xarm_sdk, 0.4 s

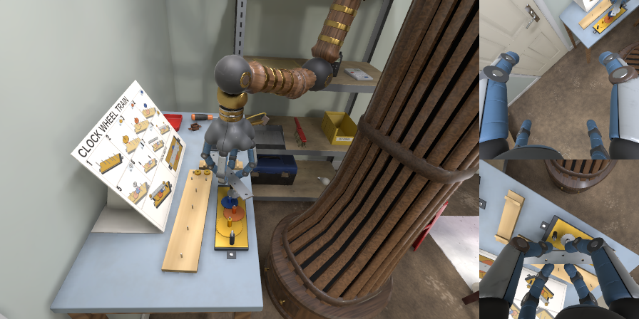R 538 -56 113, 0 -1 -100, 56 83 -1, 42, tips 0 -31 178, 30 -1 177, -3 31 177, -31 3 178. L 427 566 582, 49 -16 -86, -27 -96 2, 195, tips 0 110 179, 110 0 179, 0 -110 179, -110 0 179. Camera 720 447 575, -31 -73 -61, -94 35 6
right.set_servo_cartesian([538.3, -55.8, 113.0, -179.7, 0.3, 145.9])
right.set_gripper_position(184)
right.move_thumb(0.0, -30.6, 178.0)
right.move_index(29.8, -1.2, 177.4)
right.move_middle(-2.8, 31.2, 176.8)
right.move_ring(-31.1, 2.6, 177.9)
left.set_servo_cartesian([426.6, 566.1, 581.9, 178.8, -30.9, -15.2])
left.set_gripper_position(850)
left.move_thumb(0.0, 109.8, 178.8)
left.move_index(109.9, 0.0, 178.8)
left.move_middle(0.0, -109.9, 178.8)
left.move_ring(-109.9, 0.0, 178.8)

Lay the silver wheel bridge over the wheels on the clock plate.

right.set_servo_cartesian([548.9, 6.6, 101.5, -180.1, 0.3, 119.5])
right.set_gripper_position(116)
right.move_thumb(0.0, -19.9, 173.0)
right.move_index(16.7, 8.4, 171.3)
right.move_middle(6.2, 18.2, 170.8)
right.move_ring(-14.8, -8.7, 169.8)
left.set_servo_cartesian([426.7, 565.9, 581.8, 178.8, -31.0, -15.3])
